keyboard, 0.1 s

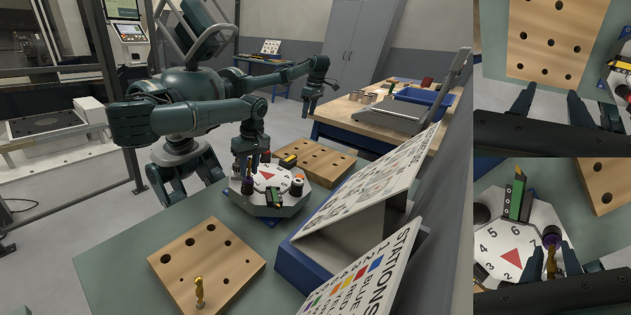R 55 388 566, 1 100 -1, -87 0 -50, 30. L 330 312 920, -1 100 0, -71 0 -70, 53. Base. Camera 1350, 2 51 86, 100 -4 0

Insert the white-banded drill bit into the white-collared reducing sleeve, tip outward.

R> r16
